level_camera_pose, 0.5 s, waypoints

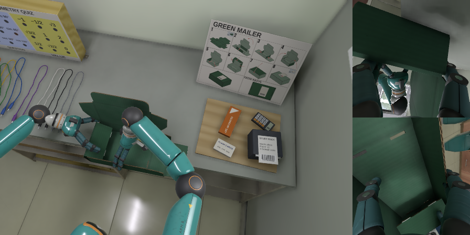R -170 974 285, -17 95 -26, -50 -31 -81, 126, tips 0 -74 146, 12 74 147, -12 75 146. L -289 946 355, 86 48 -16, 6 21 98, 123, tips 0 70 146, 12 -68 147, -12 -72 147. Base. Camera 1855, 2 91 42, 100 -3 0
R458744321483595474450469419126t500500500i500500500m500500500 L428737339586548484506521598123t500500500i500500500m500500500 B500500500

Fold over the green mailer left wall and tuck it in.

R458746322481594471448466422117t500504501i500498501m500486505 L424737338583555505481520596124t500499501i500499500m500501500
